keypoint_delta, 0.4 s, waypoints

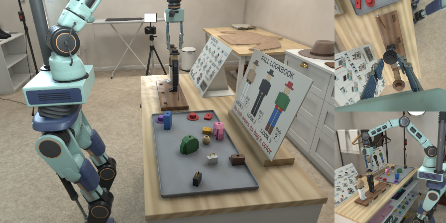R 35 301 1380, 1 100 -1, -100 1 -9, 48. Base. Camera 586, -1 45 89, 100 2 0

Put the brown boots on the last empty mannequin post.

R545488369512498479492498477 B500500500
